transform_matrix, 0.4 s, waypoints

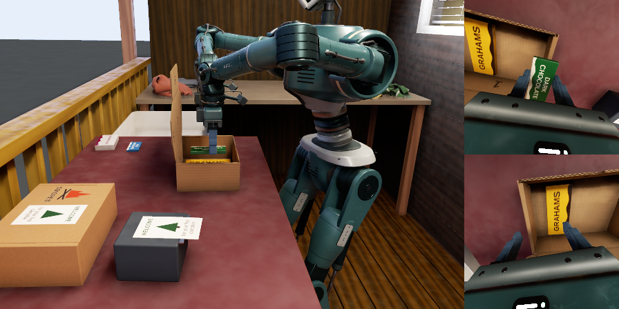R 362 -162 133, 1 1 -100, 17 99 1, 82. L 422 64 133, 0 0 -100, 31 95 0, 44. Base. Camera 761 1055 476, -35 -88 -33, -93 37 1
right matrix: -0.986 0.169 0.009 0.362 0.169 0.986 0.007 -0.162 -0.008 0.009 -1.000 0.133; gripper: 0.082
left matrix: -0.952 0.306 -0.001 0.422 0.306 0.952 -0.004 0.064 0.000 -0.004 -1.000 0.133; gripper: 0.044
base: 0.000 0.000 0.000

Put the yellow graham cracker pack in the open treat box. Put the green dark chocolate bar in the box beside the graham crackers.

right matrix: -0.995 -0.099 0.004 0.331 -0.099 0.995 0.000 -0.258 -0.004 -0.001 -1.000 0.133
left matrix: -0.952 0.306 -0.001 0.399 0.306 0.952 -0.005 -0.003 0.000 -0.006 -1.000 0.127; gripper: 0.042
